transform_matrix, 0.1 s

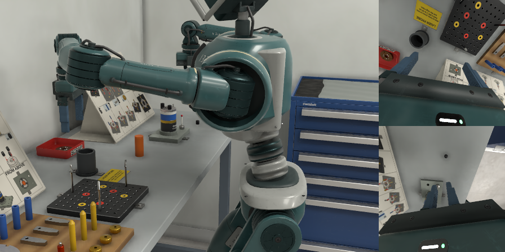R 220 -590 177, -1 1 -100, -99 -14 1, 22. L 483 21 188, 0 0 -100, 0 100 0, 110. Base. Camera 28 1324 570, 10 -95 -28, -99 -10 1
right matrix: 0.138 -0.990 -0.008 0.220 -0.990 -0.138 0.006 -0.590 -0.007 0.007 -1.000 0.177; gripper: 0.022
left matrix: -1.000 -0.002 0.001 0.483 -0.002 1.000 -0.001 0.021 -0.001 -0.001 -1.000 0.188; gripper: 0.110
base: 0.000 0.000 0.000

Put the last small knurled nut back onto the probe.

right matrix: 0.382 -0.924 -0.009 0.204 -0.924 -0.382 0.004 -0.632 -0.007 0.007 -1.000 0.160
left matrix: -1.000 -0.002 0.000 0.483 -0.002 1.000 0.000 0.021 0.000 0.000 -1.000 0.188
